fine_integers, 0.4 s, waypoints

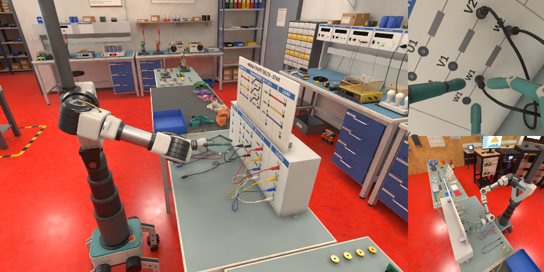R 735 6 925, 99 -6 -12, -12 2 -99, 35, tips 0 -23 199, 21 12 199, -21 12 200. Base. Camera 270 -1081 1619, 24 85 -48, 96 -28 -1
73540,620,92507,-12571,13448,-11862,3483,0,-2325,19949,2053,1183,19920,-2122,1224,19958,0,0,0

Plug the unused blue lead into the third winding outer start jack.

65804,-3543,97541,-15690,19166,-7774,3418,0,-2355,20007,2014,1139,19934,-2053,1206,19971,5,-1,0
